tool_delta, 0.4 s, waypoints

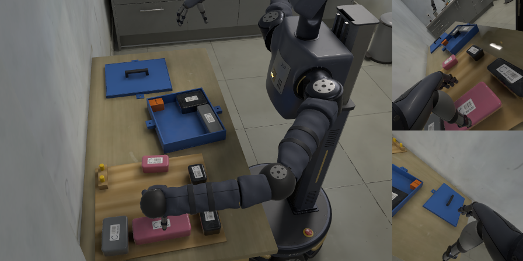R -13 776 1523, 0 100 0, -99 0 -17, 96, tips 15 -12 123, 21 106 124, 4 106 125, -13 107 122, -28 104 102. L -99 952 649, 0 100 2, 12 2 -99, 89, tips 15 6 124, 21 -99 126, 4 -98 126, -13 -99 122, -28 -99 105. Base. Camera 1040, 0 69 73, 100 0 0

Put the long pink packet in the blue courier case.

R500500500t500500500 L491518509498500494501i500500500m500500500r500500500l500500500 B500500500
